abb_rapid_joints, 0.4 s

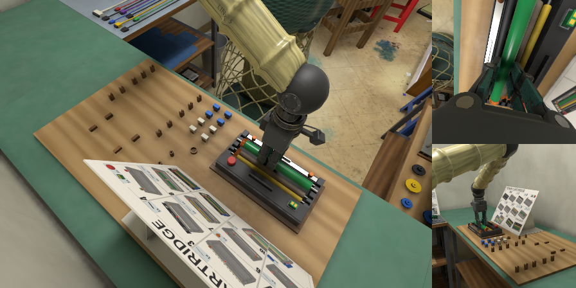R joints 109 -5 61 87 -68 -62 0, 673 277 75, 3 0 -100, 99 -15 3, 23. Torso joints 619. Camera 986 290 585, -45 -26 -85, -51 86 1
MoveAbsJ [109.2,-5.2,60.5,86.6,-68.3,-61.6,0.2], vmax, fine, tool0;
g_MoveTo 23.5;
Set_torso [619.0];

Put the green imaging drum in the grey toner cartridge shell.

MoveAbsJ [108.8,-5.6,60.0,86.4,-68.6,-60.9,0.2], vmax, fine, tool0;
g_MoveTo 13.8;
